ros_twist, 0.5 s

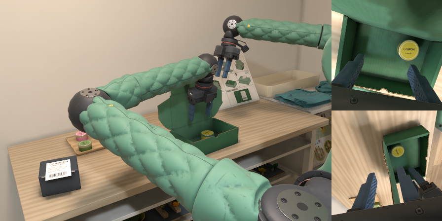R 849 -257 255, -4 34 -94, -100 -2 3, 35. L 770 -82 134, 21 0 -98, 5 -100 1, 74. Base. Camera -189 614 566, 82 -47 -33, -51 -86 -5

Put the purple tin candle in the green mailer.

right_twist: {linear: {x: 0.000, y: 0.000, z: 0.000}, angular: {x: 0.00, y: 0.00, z: 0.00}}
right_gripper: {position: 0.035}
left_twist: {linear: {x: -0.027, y: 0.256, z: 0.068}, angular: {x: 0.01, y: 0.00, z: 0.06}}
left_gripper: {position: 0.074}
cmd_vel: {linear: {x: 0.000, y: 0.000}, angular: {z: -0.002}}
